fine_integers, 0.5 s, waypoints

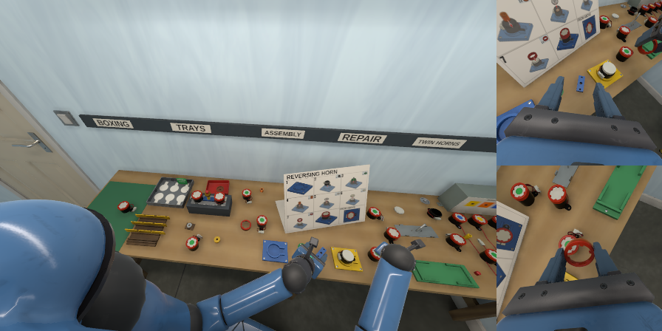R 535 -398 927, 43 -36 -82, -62 -79 2, 52. L 456 -128 941, 72 -37 -59, -45 -89 0, 57. Base. Head 20 44. Camera 107 28 1673, 68 25 -70, 34 -94 0
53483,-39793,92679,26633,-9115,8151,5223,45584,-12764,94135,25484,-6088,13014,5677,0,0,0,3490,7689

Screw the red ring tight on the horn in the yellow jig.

49852,-35766,91976,29055,-9003,3304,4362,43313,-7233,94807,25804,-5627,13083,5677,4,-6,0,3496,7694
